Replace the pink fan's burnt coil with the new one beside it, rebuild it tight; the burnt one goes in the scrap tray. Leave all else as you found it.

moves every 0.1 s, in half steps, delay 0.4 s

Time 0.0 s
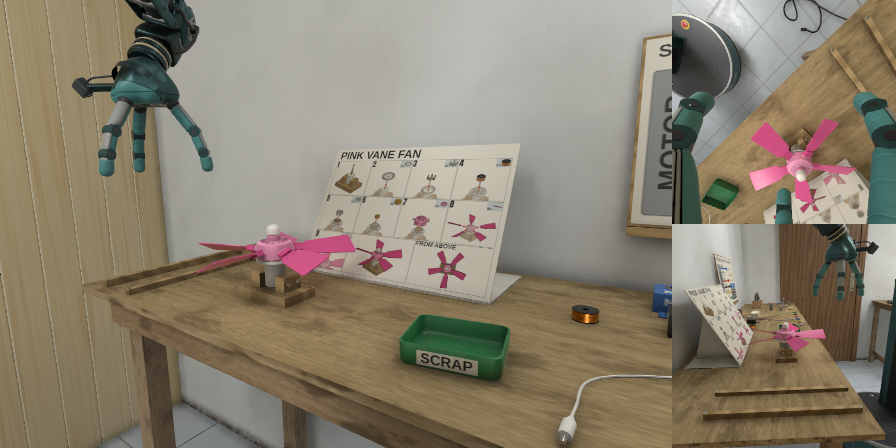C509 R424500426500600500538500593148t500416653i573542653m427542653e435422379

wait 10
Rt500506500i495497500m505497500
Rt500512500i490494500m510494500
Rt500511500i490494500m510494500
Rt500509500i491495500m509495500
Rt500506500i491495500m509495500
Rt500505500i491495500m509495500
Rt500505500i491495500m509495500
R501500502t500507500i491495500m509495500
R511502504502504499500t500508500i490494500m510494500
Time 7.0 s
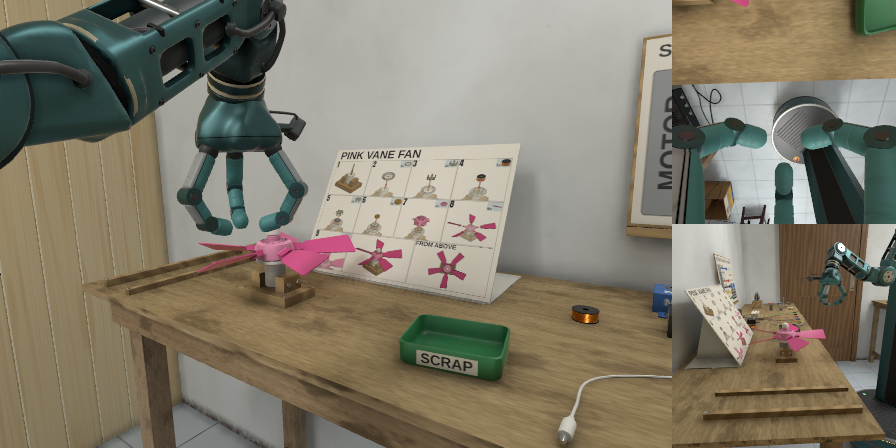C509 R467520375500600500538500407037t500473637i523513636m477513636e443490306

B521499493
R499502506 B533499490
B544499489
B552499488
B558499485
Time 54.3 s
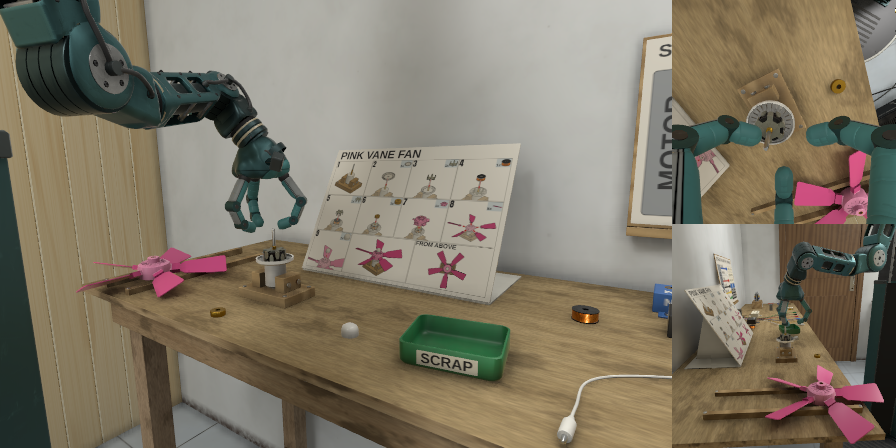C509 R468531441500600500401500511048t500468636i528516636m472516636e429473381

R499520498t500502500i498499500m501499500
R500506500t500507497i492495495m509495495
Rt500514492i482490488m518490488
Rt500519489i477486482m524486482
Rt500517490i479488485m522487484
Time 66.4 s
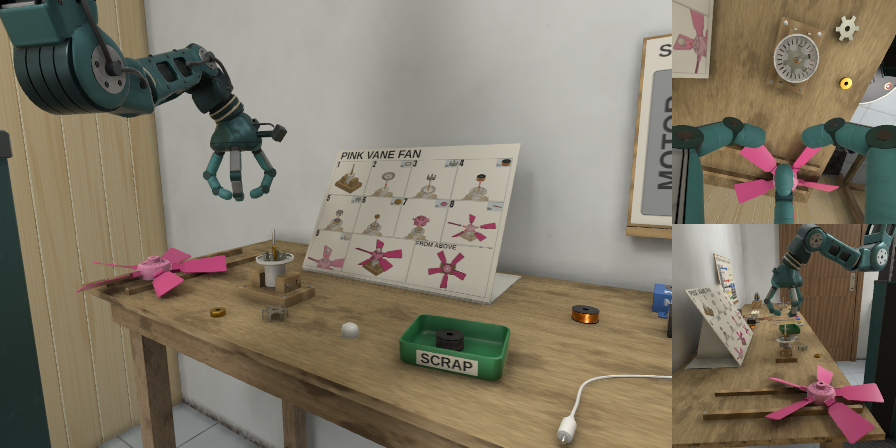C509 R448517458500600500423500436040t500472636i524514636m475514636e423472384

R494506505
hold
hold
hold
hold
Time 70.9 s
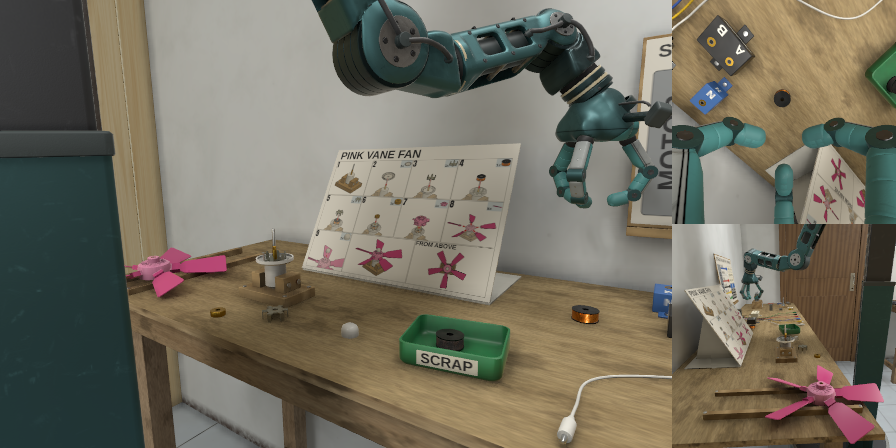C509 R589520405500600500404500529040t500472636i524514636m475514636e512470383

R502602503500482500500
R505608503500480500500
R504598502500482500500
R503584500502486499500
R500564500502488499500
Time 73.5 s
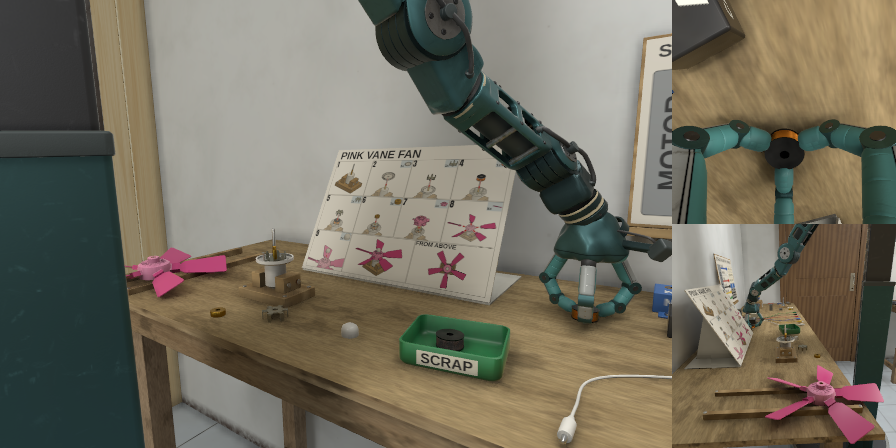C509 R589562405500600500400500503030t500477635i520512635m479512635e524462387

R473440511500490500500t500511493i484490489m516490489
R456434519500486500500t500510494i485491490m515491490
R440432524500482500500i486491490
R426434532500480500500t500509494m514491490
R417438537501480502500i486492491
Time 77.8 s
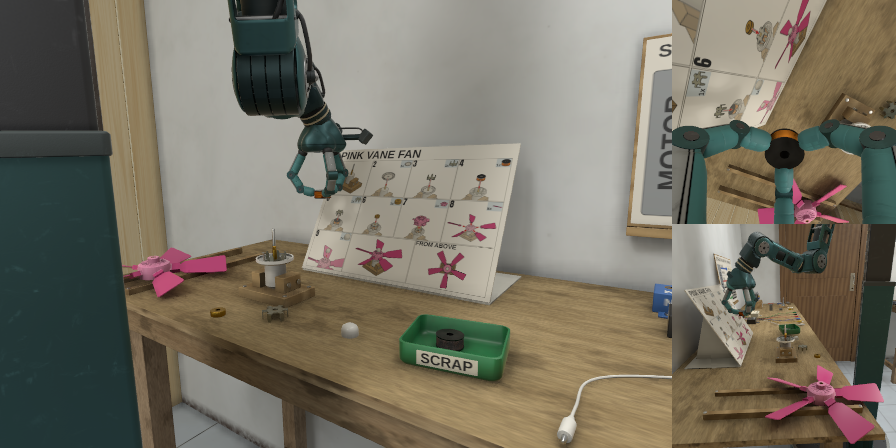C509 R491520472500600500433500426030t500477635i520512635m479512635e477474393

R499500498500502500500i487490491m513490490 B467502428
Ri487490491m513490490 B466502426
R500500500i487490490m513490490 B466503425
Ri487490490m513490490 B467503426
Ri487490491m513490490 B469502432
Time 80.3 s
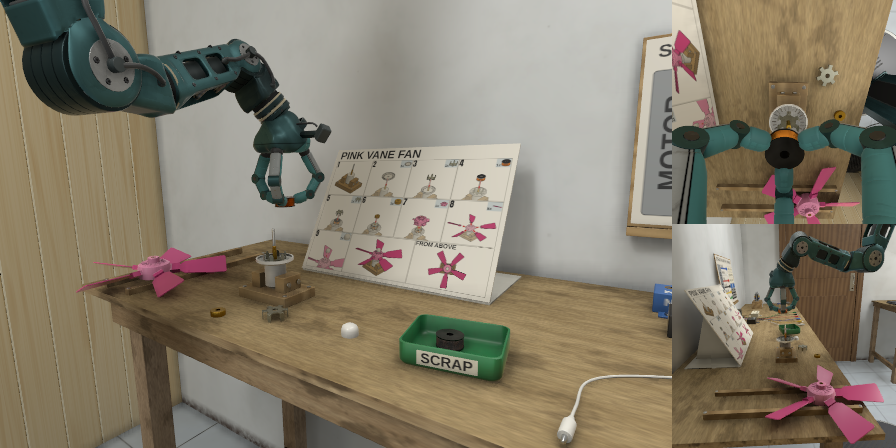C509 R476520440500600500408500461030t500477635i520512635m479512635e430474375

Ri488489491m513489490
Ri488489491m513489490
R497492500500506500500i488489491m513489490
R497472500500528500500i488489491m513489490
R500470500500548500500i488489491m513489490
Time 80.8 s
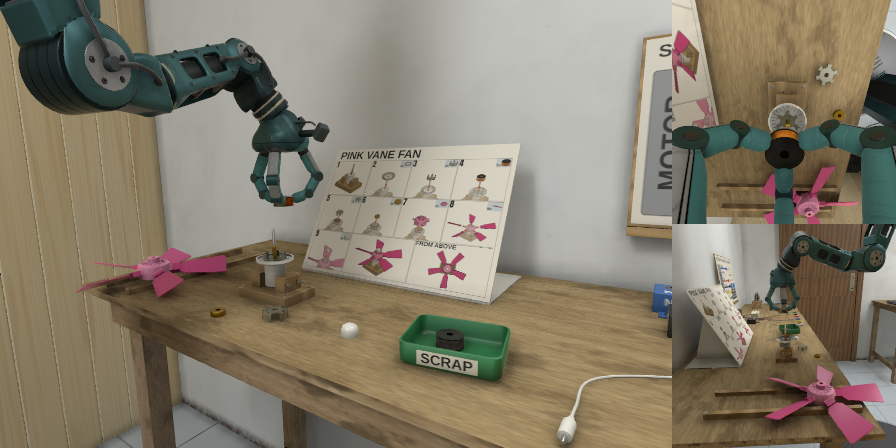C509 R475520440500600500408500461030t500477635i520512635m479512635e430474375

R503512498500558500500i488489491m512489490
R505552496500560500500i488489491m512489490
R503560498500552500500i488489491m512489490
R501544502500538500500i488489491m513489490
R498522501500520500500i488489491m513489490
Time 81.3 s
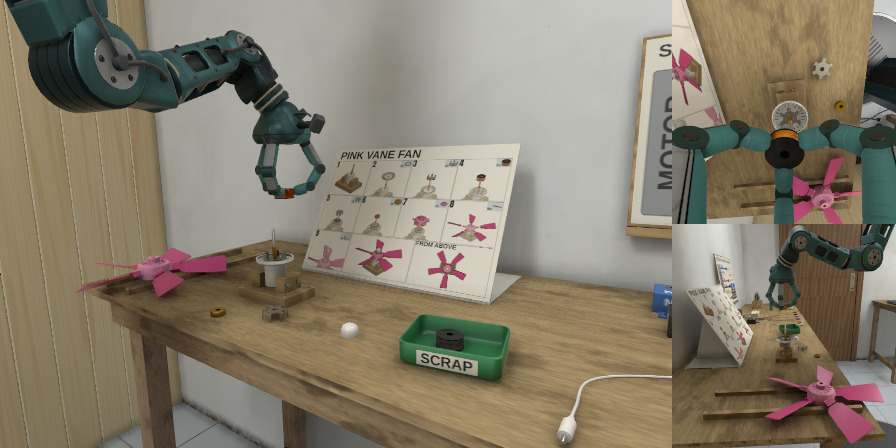C509 R475516440500600500401500485030t500477635i520512635m479512635e431472379

Ri488489491m512489490
Ri488489491m512489490
Ri488489491m512489490
R499492498i488489490m512489490
R494474502500496500500i488489490m512489490
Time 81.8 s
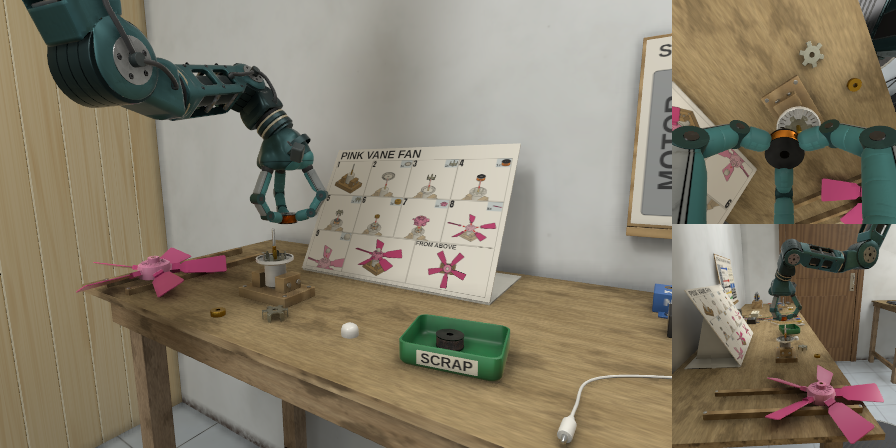C509 R475527440500600500402500520030t500477635i520512635m479512635e432471382

R485466507500494500500i488489491m512489490
R470482511500494500500i488489491m513489490
R464504513500494500500i488489491m513489490
R475524510500494500500i488489491m512489490
R489528506500496500500i488489491m512489490
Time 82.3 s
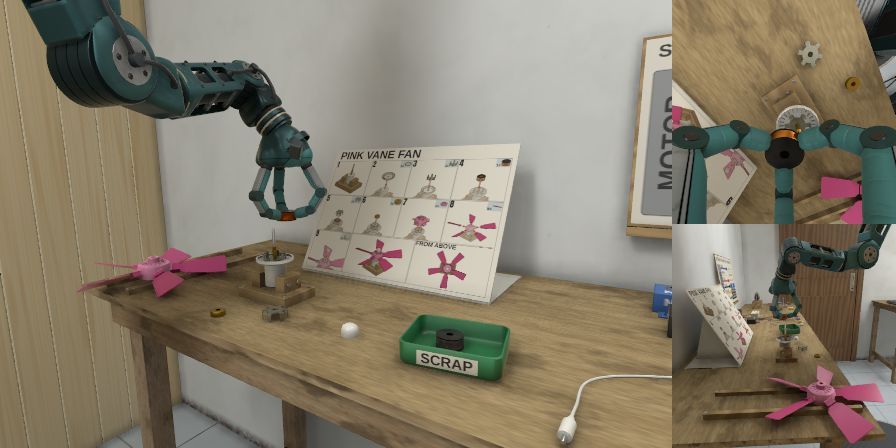C509 R475524440500600500402500518030t500477635i520512635m479512635e431471382

R498518501i488489491m512489490
Ri488489491m512489490
Ri488489490m512489490
Ri488489491m512489490
R499502498i488489491m512489490
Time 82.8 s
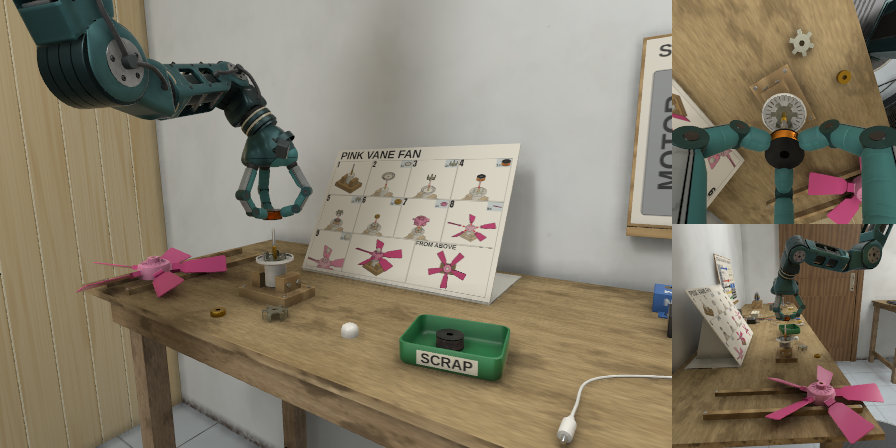C509 R469527442500600500401500513030t500477635i520512635m479512635e429471382

R499508498i488489491m512489490
R499514498i488489491m512489490
R500522500i488489491m512489490
R500526500i488489491m512489490
R500528500i488489491m512489490
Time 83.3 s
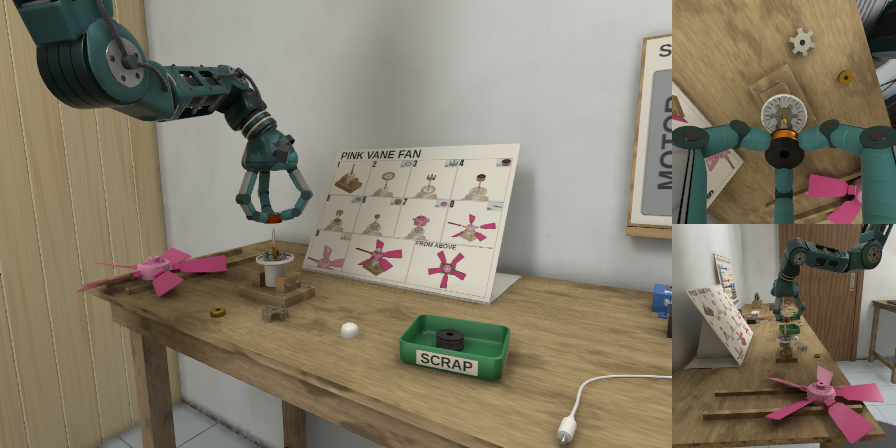C509 R469528442500600500401500513030t500477635i520512635m479512635e429472382

R500528500i488489491m512489490
R500528500i488489491m512489490
R500528500t500510494i488489491m512489490
R500528500i488489491m512489490
R500528500i488489491m512488490
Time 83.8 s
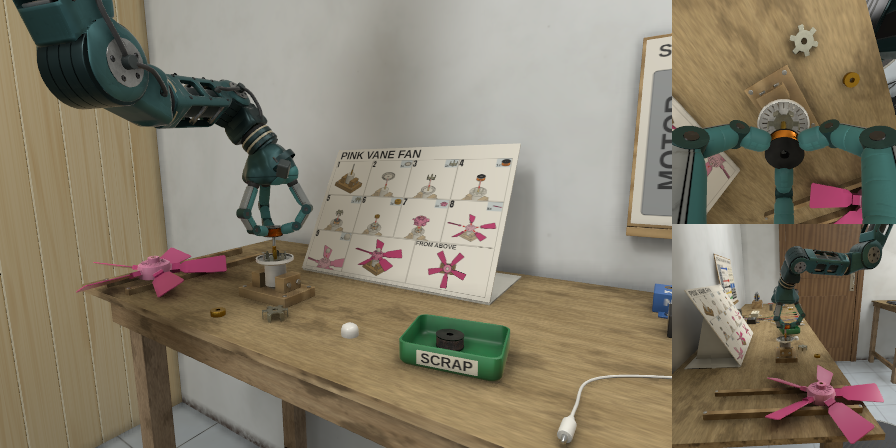C509 R469535442500600500401500513030t500477635i520512635m479512635e429471382

R499528498i488489491m512488490
R499522498t500506496i492492494m508492494
R499512498t500502499i498498499m502498499
Rt500499500i501500500m499500500
Rt500498500i501501500m499501500
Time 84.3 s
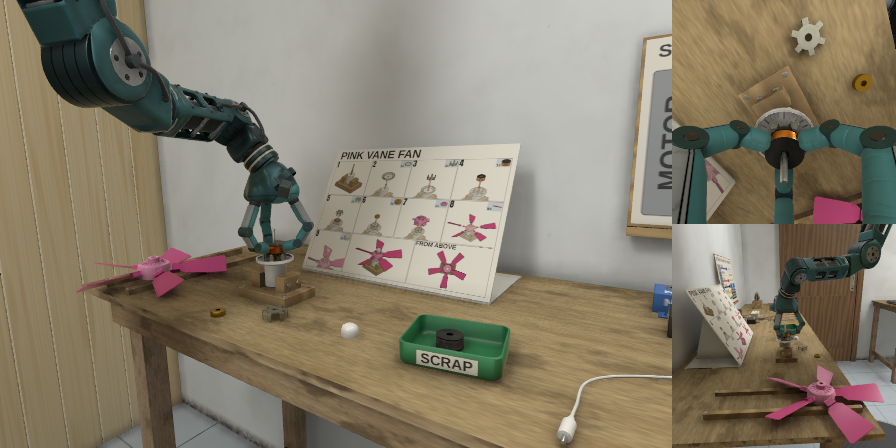C509 R469543442500600500401500513030t500477635i520512635m479512635e430471384

Rt500498500i502501500m498501500
Rt500498500i502501500m498501500
Rt500494500i504502500m496502500
Rt500495501
Ri503502501m498501501
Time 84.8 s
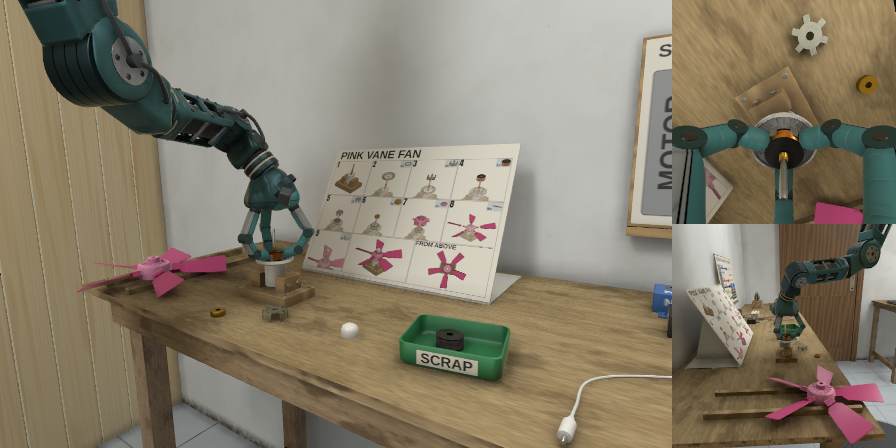C509 R469544442500600500401500513034t500475635i522513635m477513636e430471384

R500490500
R500468500
R500444500
R500426500500498500500
R503432485498494501500t500498500i502501500m498501500
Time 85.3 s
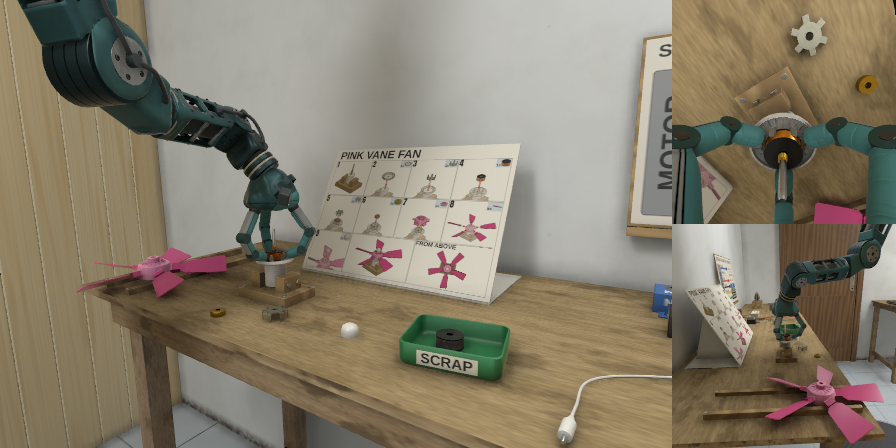C509 R468544442500600500401500513044t500470636i526515636m474515636e430471384

R506458452498488501500
R509492424500482500500
R509522414500480500500
R510544419500480500500
R508560430500480500500
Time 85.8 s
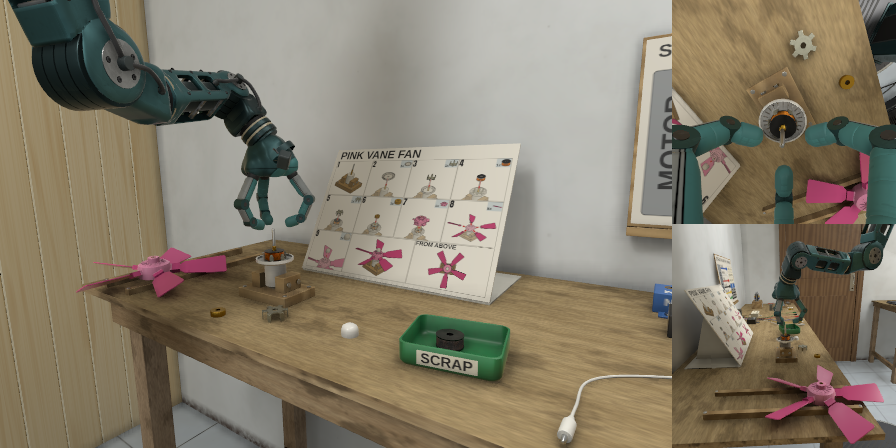C509 R469528438500600500400500509047t500468636i528516636m473516637e428473377

R506568447500482500500
R504568469500484500500
R500560484499488498500
R501546492499490498500
R500530497
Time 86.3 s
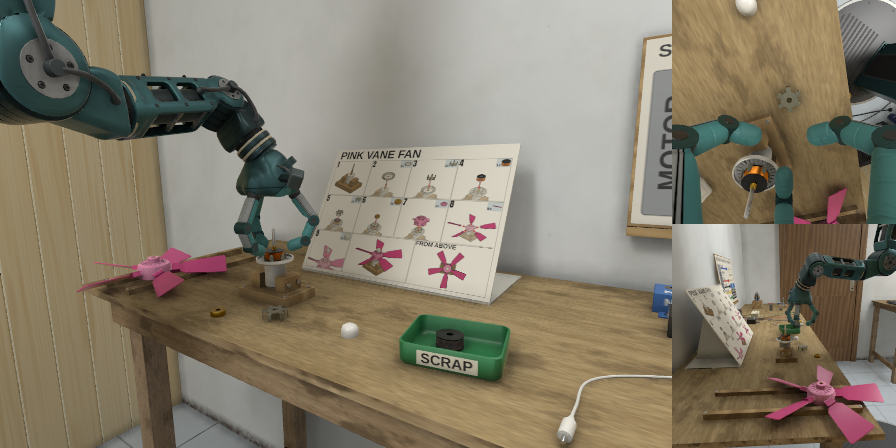C509 R471540418499600500400499490048t500468636i528516637m472516637e422478359

R500514500502498499500
hold
hold
hold
R500514500
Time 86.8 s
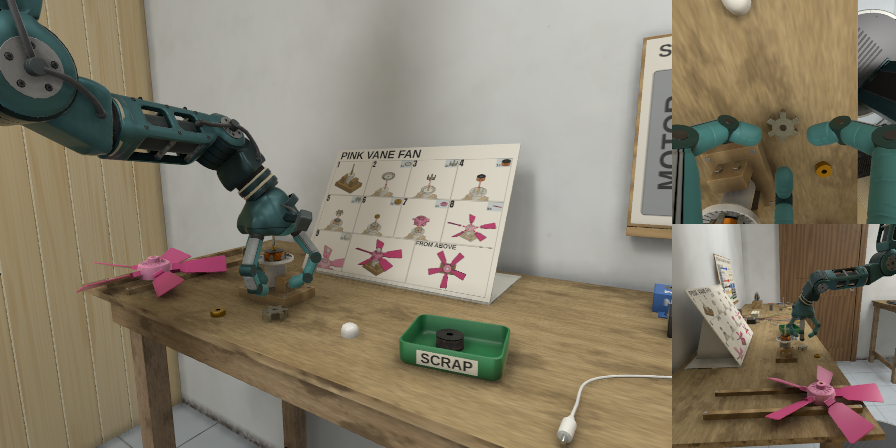C509 R471551416500600500402500483048t500468636i528516637m472516637e422478357

R500530500
R502538499
R502540499t500502500i497498500m502499500
R500536500t500505500i495497500m504498500
R500526500m504497500
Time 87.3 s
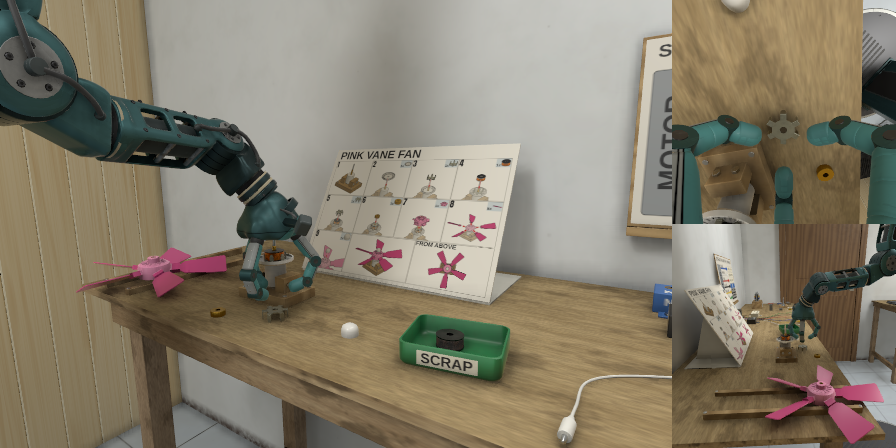C509 R471554416500600500402500483048t500468636i528516637m472516637e422478358

R500514500t500504500i496498500m504498500
R500504500t500504498i495497497m505497497
Rt500511494i486492491m514492491
Rt500517490i479488484m521488484
Rt500515491i480489486m520488486
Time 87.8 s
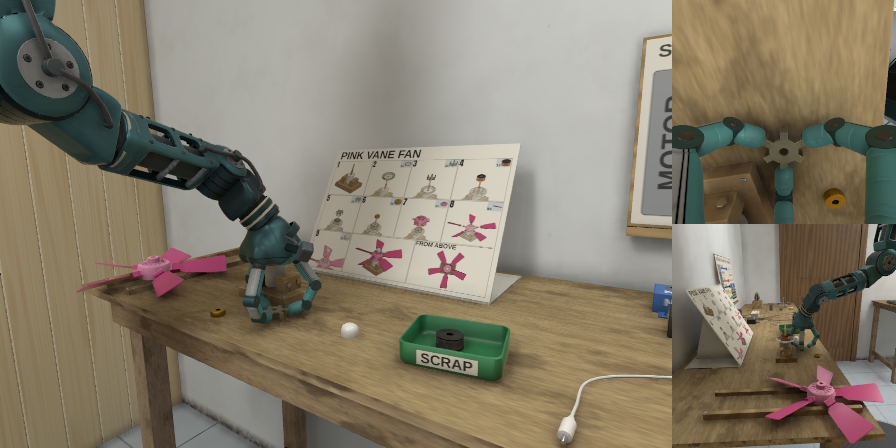C509 R472562416500600500402500483039t500472636i524514637m476514637e424477361

Rt500514492i482489488m518489488
R500496500t500512494i484491490m516491490
R500474500500502500500t500511494i485491491m515491491
R498448501500504500500t500510495i486492492m514492492
R492426503501508502500t500509495i487493493m513493493
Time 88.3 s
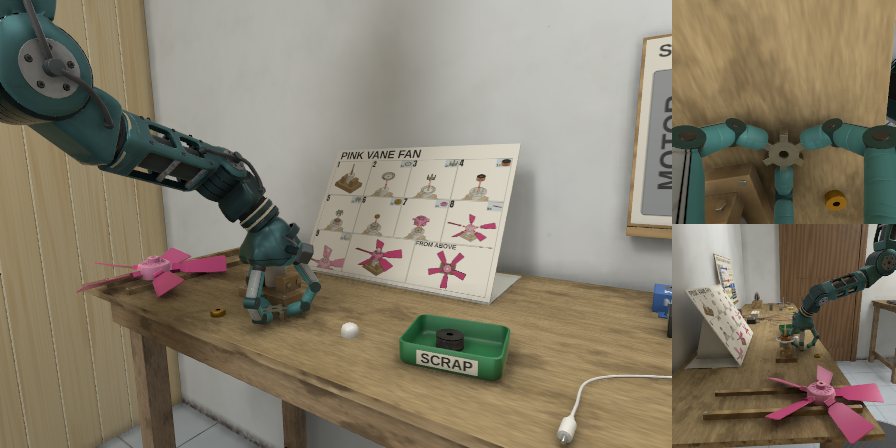C509 R472562416500600500402500483036t500474635i522513635m477513635e424477361

R485412504501512502500i488493493m512493493
R478404507498514501500t500508496i489494494m511494494
R474402513498514501500
R474404525498514501500
R480410539498516501500i490494495m510494495
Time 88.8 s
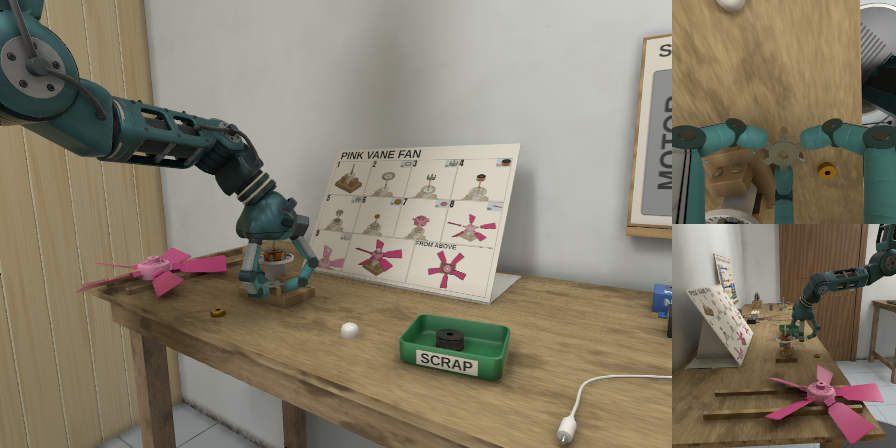C509 R470547416500600501401500488036t500474636i522513635m477513635e421478357

R495434565498516501500
R509462587498514501500t500507496
R518492588500512500500
R518512578500512500500m509495495
R512528551500510500500i491495495
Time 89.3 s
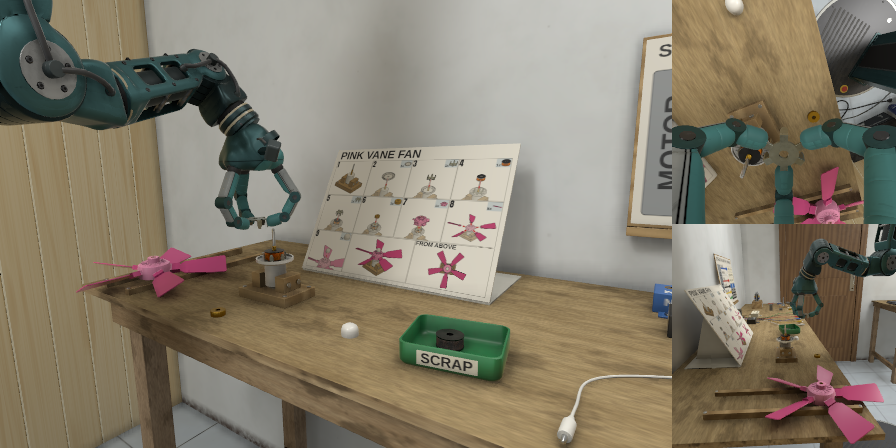C509 R465523425500600500400500502036t500474636i522513635m477513636e424477365

R507532525500506500500
R502520506
R501506502
hold
hold
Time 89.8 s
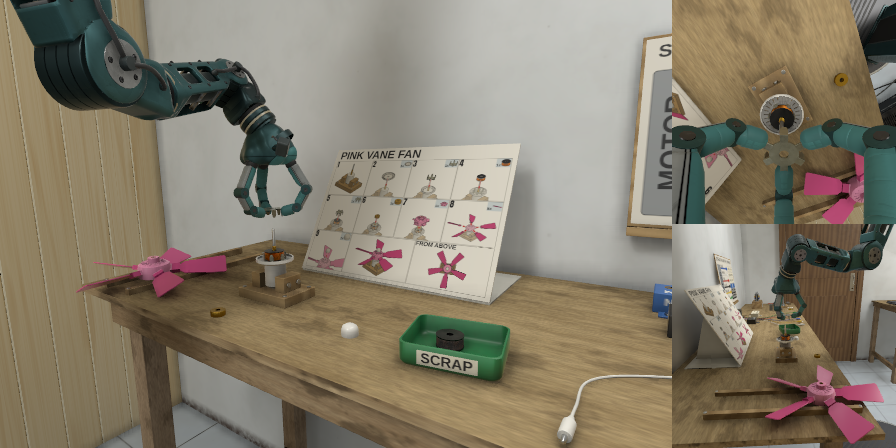C509 R468527442500600499401500512036t500474635i523513635m477513636e429472382

R500506500502500499500
R500514500
R500520497
R502524499
R500528500
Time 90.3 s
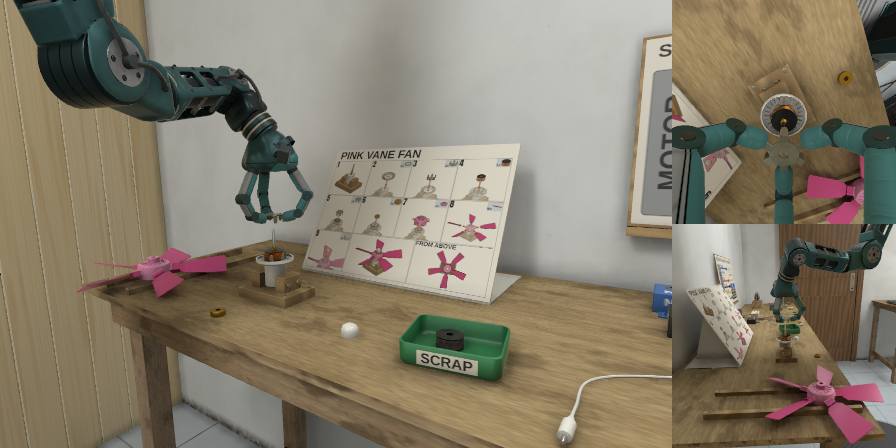C509 R469528442500600500401500512036t500474635i523513635m477513636e429471382

R500526500
R500526500
R500526500
R500526500
R500526500
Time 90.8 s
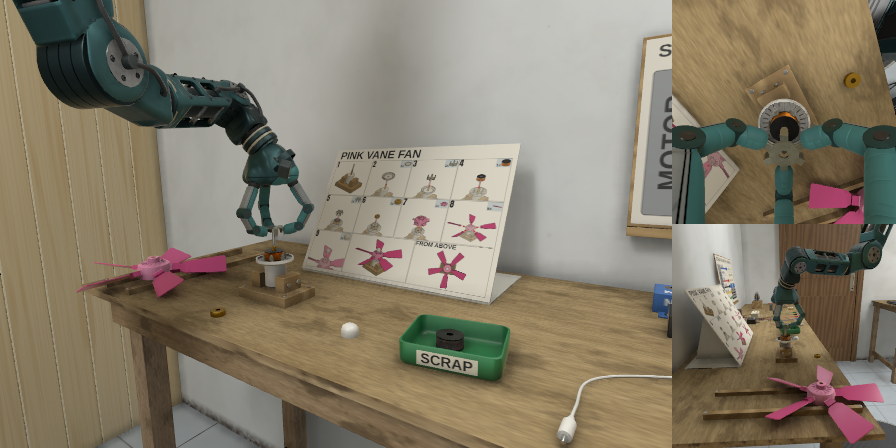C509 R469535442500600500401500512036t500474635i523513635m477513636e429471382

R500526500
R500522500t500505497i493496496m507496496
R500514500t500502499i497498499m503499499
Rt500499500i501500500m499500500
Rt500499500
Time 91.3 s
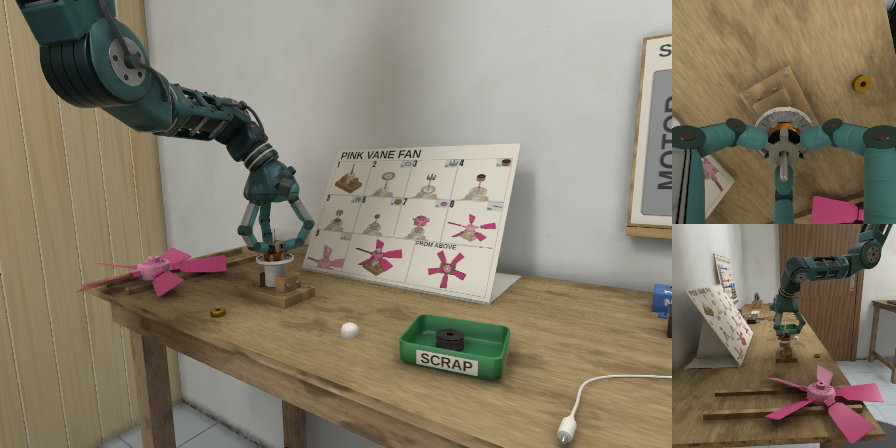C509 R469542442500600500401500512036t500474635i523513635m477513636e430471383

Rt500498500i501501500m499501500
Rt500498500i502501500m498501500
Rt500496500i503502500m497502500
Rt500497500
R500498500i502501500
R499480498
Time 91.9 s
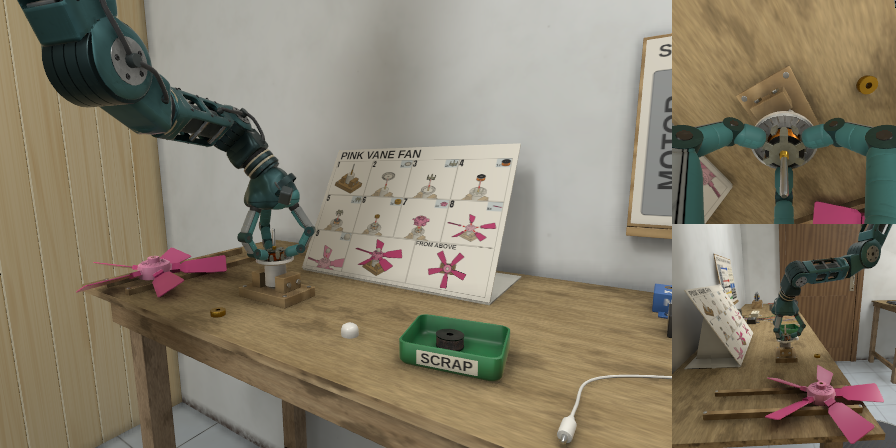C509 R469544442500600500401500512041t500471636i525514636m475514636e430471384

R500456500t500499501
R500436500
R498424497500498500500t500501501i499499501m501499501
R477446477498490501500t500505500i496498500m504498500
R453484453498484501500i496498500m504498500
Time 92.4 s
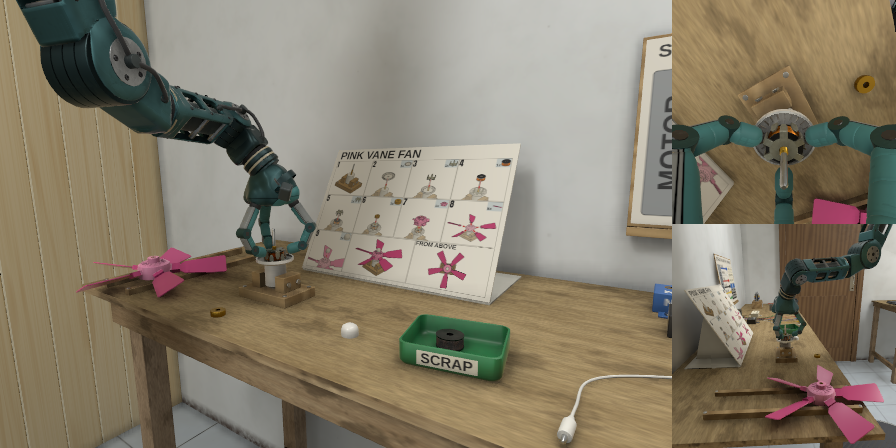C509 R469539442500600500401500512047t500468636i527516636m472516636e429471383

R440518440500480500500t500505500i496498500m504498500
R438538437500478500500t500504498i494497497m506497497
R443550440500480500500t500499500i499500500m501500500
R448558447500480500500t500502499i496497498m504497498
R459560461498482501500t500508496i489494494m511494494
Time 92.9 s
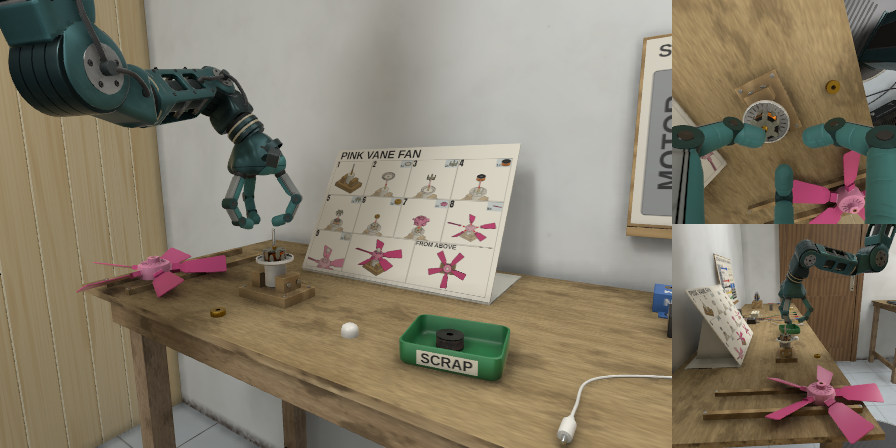C509 R460530434500600500400500502038t500473636i524514636m476514636e424476371

R471560472498484501500t500500501i501501501m499501501
R484552482500488500500
R493540491501492502500i507504504
R498524497501496502500
hold
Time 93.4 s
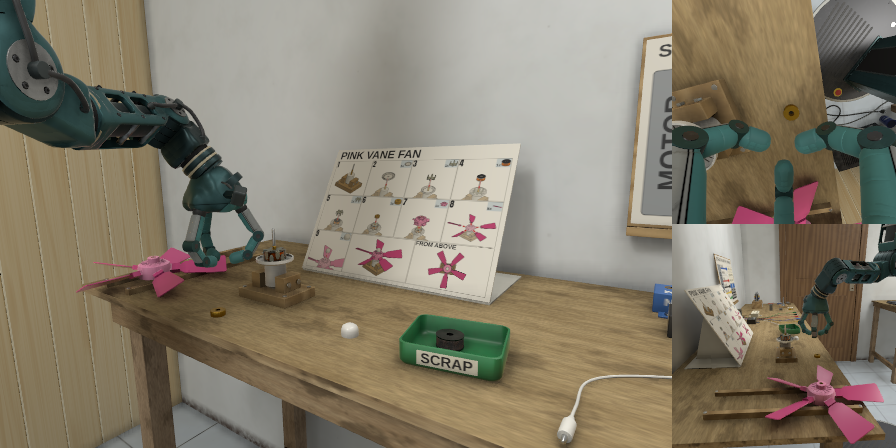C509 R448545422500600499401500484021t500479634i515509632m484509632e419478355

hold
hold
R501514502
R504530502
R503540500
